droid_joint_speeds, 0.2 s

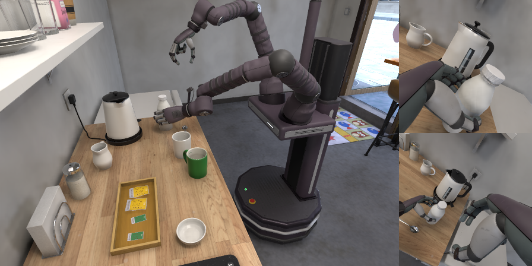R joints -26 19 12 90 -48 58 51, 615 -37 323, 0 0 -100, 100 0 0, 51, tips 15 10 139, 23 76 141, 6 76 140, -9 32 70, -22 31 62. L joints 23 44 38 102 -2 -16 27, 745 41 94, 31 -85 -42, -94 -34 0, 66, tips 15 -2 140, 21 -83 141, 4 -83 141, -12 -83 136, -28 -86 121. Torso joints 525. Camera 776 1149 611, -16 -85 -51, -98 20 -3

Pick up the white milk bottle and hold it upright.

[0.00, 0.00, 0.00, 0.00, 0.00, 0.00, 0.00, 0.53, 0.000, 0.000, 0.000, 0.000, 0.000, 0.000, 0.000, 0.000, 0.000, 0.000, 0.000, 0.000, 0.000, 0.000, 0.000, -0.02, 0.01, -0.01, -0.02, 0.01, 0.00, 0.00, 0.49, 0.000, -0.023, 0.000, 0.000, 0.007, 0.000, 0.000, -0.003, -0.005, 0.000, 0.008, 0.000, 0.000, 0.018, 0.000, 0.000]
